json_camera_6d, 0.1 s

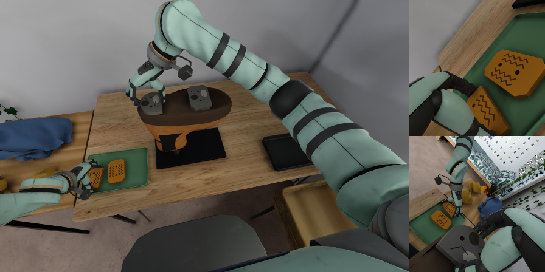R -146 -94 453, -2 55 84, -98 15 -13, 50, tips 13 8 105, 18 71 106, 3 71 105. L -398 152 608, -2 54 84, 9 84 -54, 81, tips 13 8 104, 18 -86 105, 3 -87 105. Base. Head -12 50. Camera 619, 3 -55 -84
{"right": {"position": [-0.146, -0.094, 0.453], "rotation": [0.191, 0.823, -0.534, -0.981, 0.147, -0.125], "gripper": 0.050, "thumb": [0.013, 0.008, 0.105], "index": [0.018, 0.071, 0.106], "middle": [0.003, 0.071, 0.105]}, "left": {"position": [-0.398, 0.152, 0.608], "rotation": [0.995, -0.066, 0.070, 0.093, 0.838, -0.537], "gripper": 0.081, "thumb": [0.013, 0.008, 0.104], "index": [0.018, -0.086, 0.105], "middle": [0.003, -0.087, 0.105]}, "base": [0.000, 0.000, 0.000], "head": [-0.210, 0.871]}

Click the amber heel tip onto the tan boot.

{"right": {"position": [-0.147, -0.094, 0.452], "rotation": [0.193, 0.823, -0.534, -0.981, 0.149, -0.125], "gripper": 0.035, "thumb": [0.016, 0.046, 0.095], "index": [0.017, 0.045, 0.101], "middle": [0.003, 0.059, 0.103]}, "left": {"position": [-0.398, 0.151, 0.607], "rotation": [0.995, -0.066, 0.069, 0.093, 0.836, -0.540], "gripper": 0.063, "thumb": [0.013, -0.003, 0.104], "index": [0.018, -0.076, 0.105], "middle": [0.003, -0.075, 0.105]}, "base": [0.000, 0.000, 0.000], "head": [-0.210, 0.870]}
